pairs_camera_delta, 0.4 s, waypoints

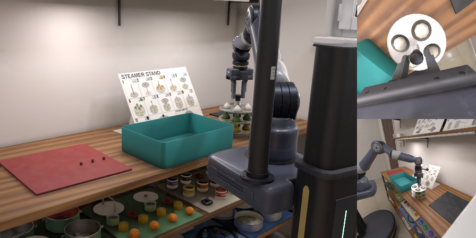R 264 -103 1844, -3 96 26, 93 -7 37, 37. Base. Camera 543, 3 -97 -26

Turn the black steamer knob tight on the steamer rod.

position x=+0 y=-1 z=+0 rotation rx=+1.3 ry=-46.9 rz=-12.4 | base forward=+0 left=+0 turn_left=+0.0
